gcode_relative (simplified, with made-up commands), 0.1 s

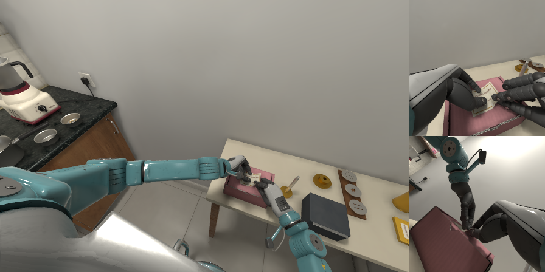R 455 -21 899, 58 57 -59, 42 42 81, 0, tips 15 41 123, 17 50 125, 7 45 63. L 478 17 893, 7 -64 -76, -99 -11 0, 7, tips 16 -31 124, 16 -61 125, 6 -43 75. Base. Camera 108 35 1469, 62 30 -73, 43 -90 0

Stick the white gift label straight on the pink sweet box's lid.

T1 M100 (thumb) -0.5 -3.0 2.5
T1 M100 (index) -0.8 4.4 3.3
T2 G91 G1 X0.0 Y0.0 Z0.0 A0.0 B0.0 C0.0 S0.0
T2 M100 (thumb) 0.5 -4.0 -1.0
T2 M100 (index) 0.7 3.7 -0.7
T2 M100 (middle) 0.0 -0.1 -1.5
